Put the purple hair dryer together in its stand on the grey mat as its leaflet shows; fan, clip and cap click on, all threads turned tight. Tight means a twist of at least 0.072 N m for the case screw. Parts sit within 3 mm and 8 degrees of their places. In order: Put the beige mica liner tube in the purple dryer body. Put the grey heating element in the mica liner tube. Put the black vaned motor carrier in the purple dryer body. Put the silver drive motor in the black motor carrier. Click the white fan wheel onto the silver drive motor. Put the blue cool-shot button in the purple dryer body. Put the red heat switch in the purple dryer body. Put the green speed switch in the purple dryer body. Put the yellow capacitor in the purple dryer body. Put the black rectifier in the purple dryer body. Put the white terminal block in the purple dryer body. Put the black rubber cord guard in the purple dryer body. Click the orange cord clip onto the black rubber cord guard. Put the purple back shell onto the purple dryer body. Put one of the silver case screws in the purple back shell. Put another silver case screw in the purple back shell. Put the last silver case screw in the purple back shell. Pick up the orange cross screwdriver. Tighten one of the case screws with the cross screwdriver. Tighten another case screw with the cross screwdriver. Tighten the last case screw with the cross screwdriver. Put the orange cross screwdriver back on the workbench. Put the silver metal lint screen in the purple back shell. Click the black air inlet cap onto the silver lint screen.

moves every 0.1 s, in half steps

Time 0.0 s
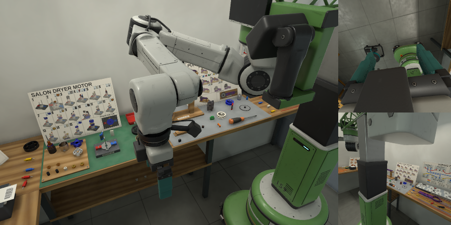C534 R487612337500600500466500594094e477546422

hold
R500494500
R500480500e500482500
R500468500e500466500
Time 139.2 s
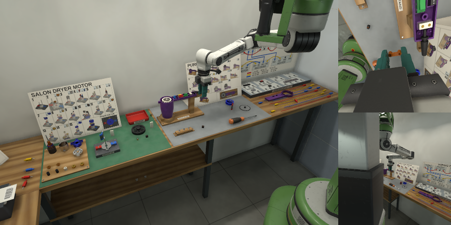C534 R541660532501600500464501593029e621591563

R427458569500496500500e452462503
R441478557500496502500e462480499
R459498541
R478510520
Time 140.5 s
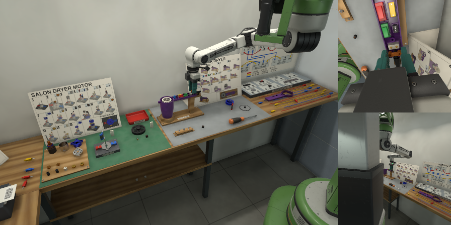C534 R529662543501600500461500592029e611589563

R500516500
R500514500
R500514500
R500518500
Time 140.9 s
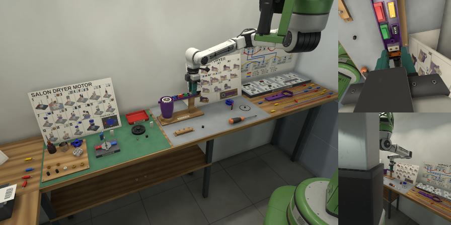C534 R529664543500600500462500592029e611590562

R500518500
hold
R500512500
R502506500
R502500500
R500494500
hold
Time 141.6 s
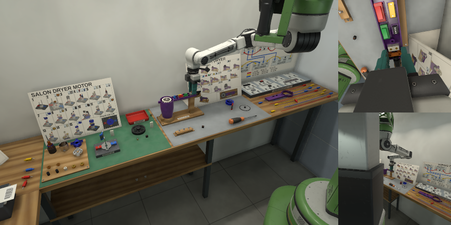C534 R529664543501600500462500592029e611590562

hold
R500494500500500500510
R500494500500500500507
hold
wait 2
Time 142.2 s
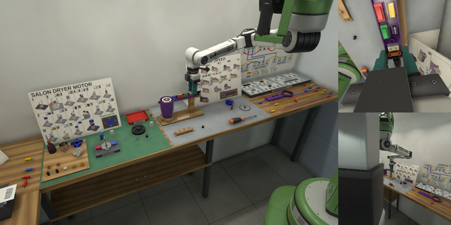C534 R529663543500600500462500592038e611590562

hold
R502498500
R502486500
R506474500500502500500e504480506
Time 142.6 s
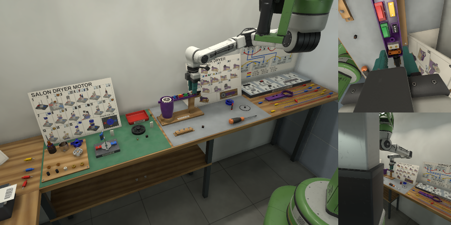C534 R529661543500600500462500592036e612589562

R528476507500516500500
R558486517500532500520
R588498524500548500500
R611506530500560500500
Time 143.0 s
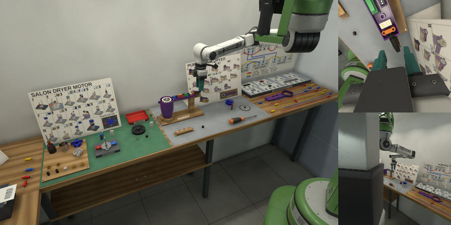C534 R543659547500600500488500599045e623588564

R621512534500566500500e628516493
R621514534500566500500e628516483
R619516534500564500500e625516474
R621518534500564498500e625518464
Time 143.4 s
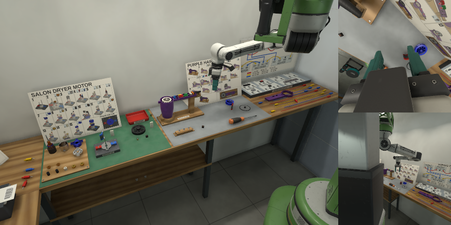C534 R569662554500600500535500594056e651592561

R621518534498566498500e623518454
R621520534498566500500e615514446
R621520534500566500500
R621520534500566498500
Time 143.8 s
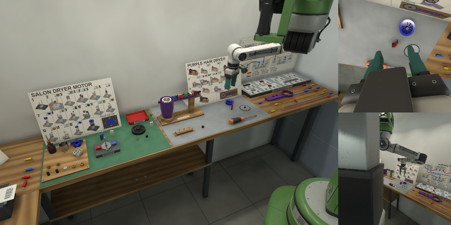C534 R594666561500600500575501566056e676595550

R619520534500564498500
R619522534500564500500
R619522534500566500500
R621522534500566498500e565508425
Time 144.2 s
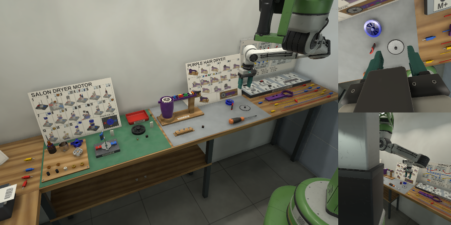C534 R619671569499600499597501524056e694599533

R621524534500564498500e555506429
R619524534500564500500e547508431
R619524534500566500500
R619524534500566498500
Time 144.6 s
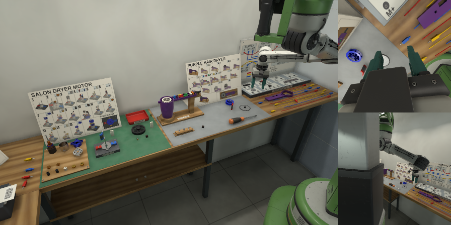C534 R645676576499600499597500476056e704601518

R619526534500566498500
R619526534502566500500
R619528534502564500500e509514466
R617530534500564498500e504510478
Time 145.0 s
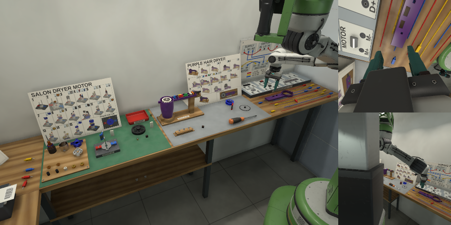C534 R670682583499600500575500434056e708604509

R615532534500564498500e498514488
R607532530500562500500e494518494
R584530524502548500500e492518500
R556526517502534498500e492514502
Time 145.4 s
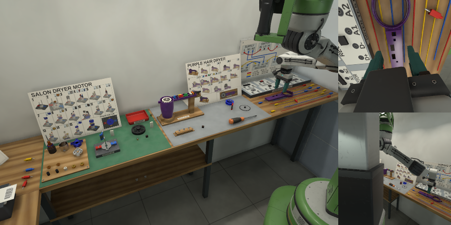C534 R690689589499600500543500410056e707607507

R528516507500518498500
hold
hold
hold
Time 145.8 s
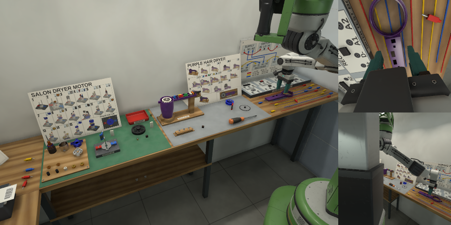C534 R692690589500600499538500408056e706608508

hold
R498518502
R498536502502498500500
R496546500
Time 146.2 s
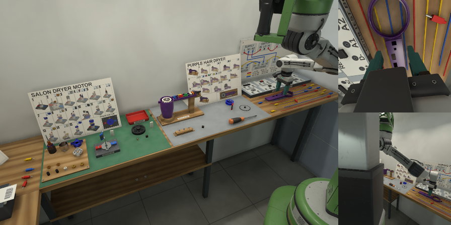C534 R692695590500600500539500408056e705610508

R500542498
R500532498
R500520500
R500510500
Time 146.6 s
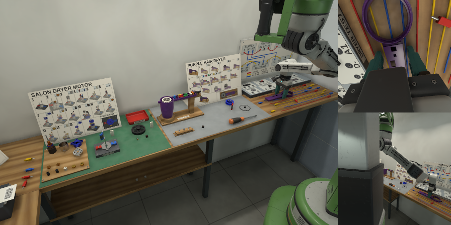C534 R692701589500600500539500408056e702614509

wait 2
R500500500500500500460
R500500500500500500460
R500500500500500500460
hold
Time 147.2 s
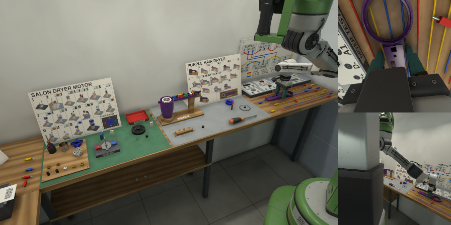C534 R692702589500600500539500408046e702614509

R500498500500500500460
R500498500500500500490
R500500500500500500490
R500500500500500500490
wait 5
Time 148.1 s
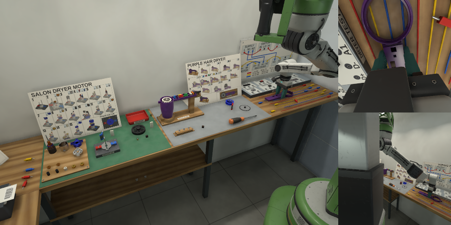C534 R692702589500600500539500408040e702614509

R498468500500490500500e514478500
R494436498500478500500e526460495
R478410492500464500500e534448491
R454402485500454500500e532446491
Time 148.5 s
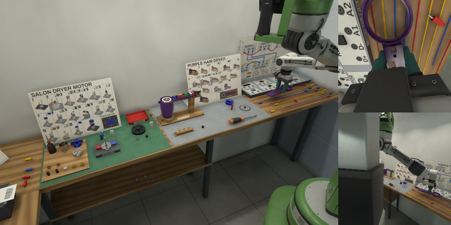C534 R688688588500600501556501417040e707608508

R426410477498448500500e524452498
R405426472498446500500e514462506
R391442466498446500500e506470514
R385450464498446500500e500474524
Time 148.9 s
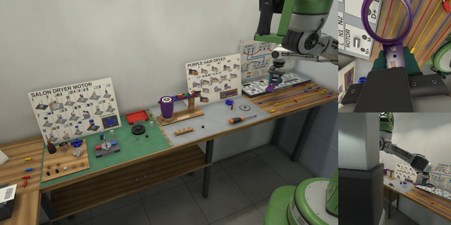C534 R668673582500600501583500445040e710599508

R383458464498446502500e493482532
R381464464498446502500e487484540
R381466464500446500500e481482550
R381470464500446500500
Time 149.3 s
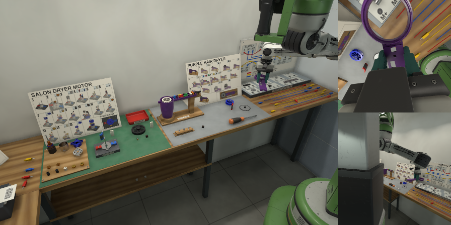C534 R644665575500600500598500481040e708595516

R381472464500446500500
R379474464500446502500
R379478464498446500500
R379480464498446500500
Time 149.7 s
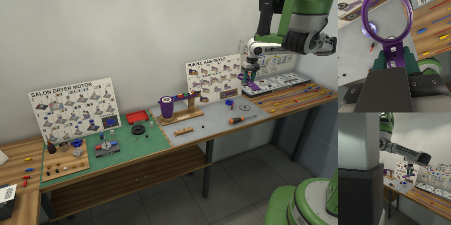C534 R618660567500600500598500521040e698594531

R379480464500446500500e426490581
R379482462500446502500
R379484462500446502500
R379486462500446502500
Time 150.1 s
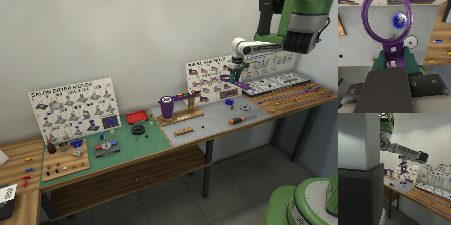C534 R593656559500600500582500557040e681593547

R379486464500448500500
R379486464500448500500
R379488464500446500500e377486550
R379490464500446502500e375484540
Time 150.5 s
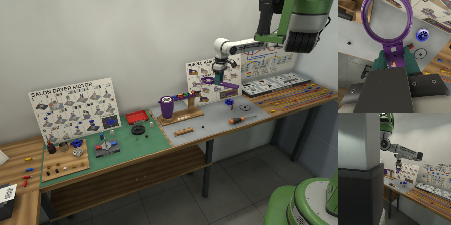C534 R567654552501600500553500584040e656591560

R379490462500446502500
R379490462500448500500
R379492462500448500500
R379494464500446502500
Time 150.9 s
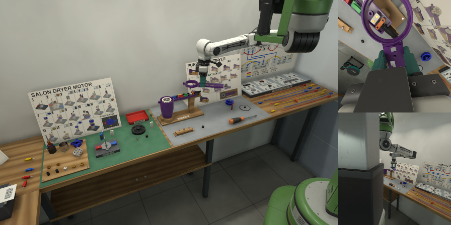C534 R542652544501600500517500599040e628589564

R379496464500446502500e376484490
R379498464500448502500e378482482
R381502464500448500500e379486472
R387504466500450502500e385492464
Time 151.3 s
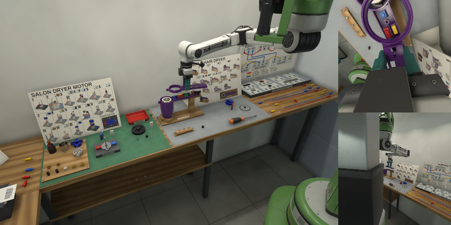C534 R516653536501600500478501598040e601586561

R409508474500460502500
R440512483500472502500
R470516493500486502500
R492516498
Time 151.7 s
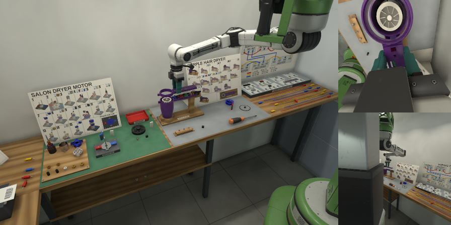C534 R505655533500600499462501592040e588586555

hold
R502502502
hold
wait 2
R502512500
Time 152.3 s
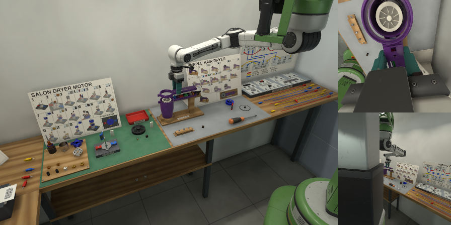C534 R505656533500600499462500592040e588587555

R502524500
R500528500502498500500
R500524500
R500522498500500500500
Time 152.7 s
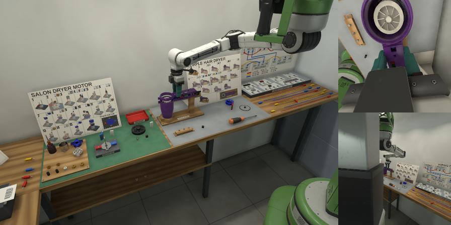C534 R505662533500600500461500592040e588590554

R502520500
hold
R500502500
R500500500
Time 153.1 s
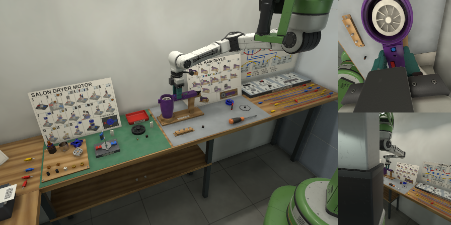C534 R505664533500600500461500592040e588591553

hold
hold
R500500500500500500510
R500500500500500500508
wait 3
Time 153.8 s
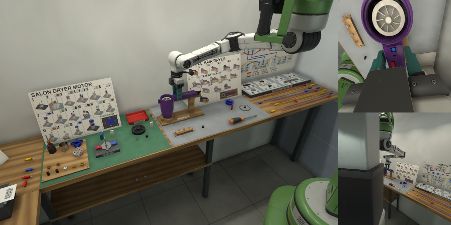C534 R505664533500600500461500592048e588592553

hold
R500490500
R500472500e498478506
R500458488
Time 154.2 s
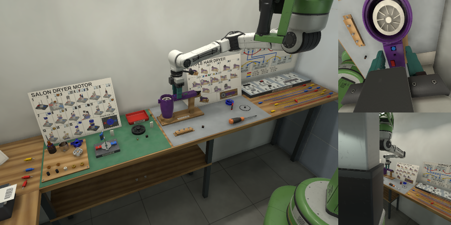C534 R505662533500600500461500592048e588590554

R501454466
R501464436
R500476414
R498494400500500500474e466504479
